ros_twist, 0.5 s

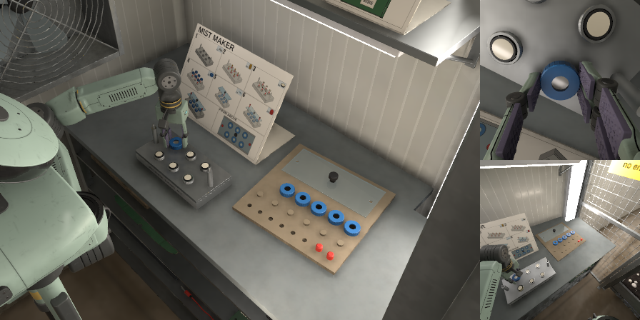R 650 191 64, 0 0 -100, -52 86 0, 42. Camera 33 -721 1074, 49 50 -71, 71 -70 0

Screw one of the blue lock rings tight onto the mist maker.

twist: {linear: {x: 0.001, y: 0.000, z: -0.002}, angular: {x: 0.00, y: 0.00, z: -0.53}}
gripper: {position: 0.057}
